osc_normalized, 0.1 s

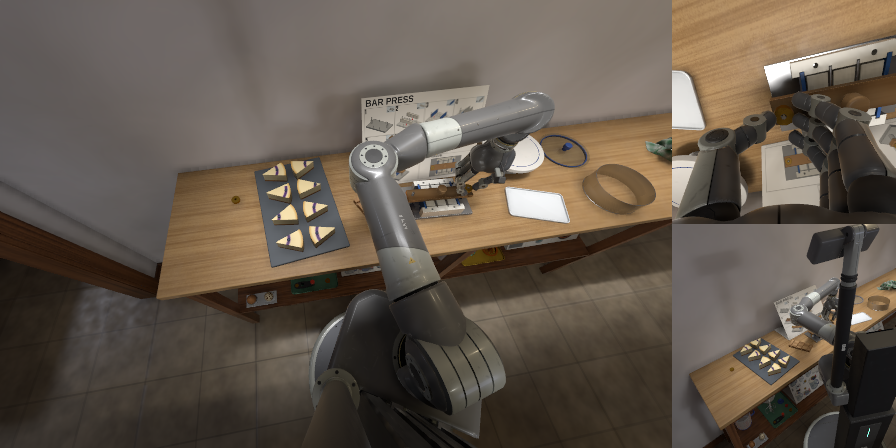R 630 -72 88, 0 0 -100, -19 98 0, 21, tips 0 -23 175, 30 19 177, 0 22 178, -30 19 177. Base. Camera 1 179 755, 44 16 -88, 34 -94 0

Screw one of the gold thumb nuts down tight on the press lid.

[0.001, -0.002, 0.000, -0.001, -0.002, 0.017, 0.75, 0.000, -0.011, 0.003, 0.000, 0.000, 0.000, 0.000, 0.009, 0.006, 0.000, 0.000, 0.000, 0.000, 0.000, 0.000]
